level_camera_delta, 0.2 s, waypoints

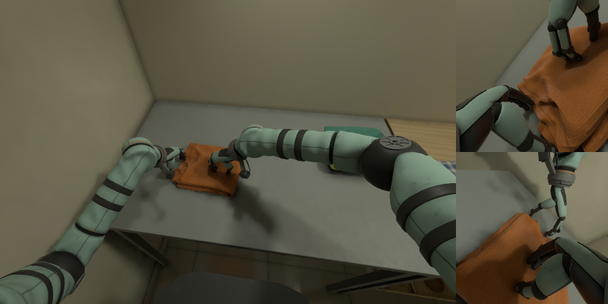R -30 576 380, 0 100 1, -94 0 34, 32, tips 13 17 105, 18 62 105, 3 62 106. L -183 578 400, 1 100 0, -34 0 -94, 67, tips 13 1 105, 18 -79 106, 3 -79 106. Base. Head 8 46. Camera 596, -1 78 62, 100 1 0

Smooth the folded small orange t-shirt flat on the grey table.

R500504500500500500501t501500500i500500499m500500500 L500499501500500500501t500500500i500500500m500500500 B500500500 E500500
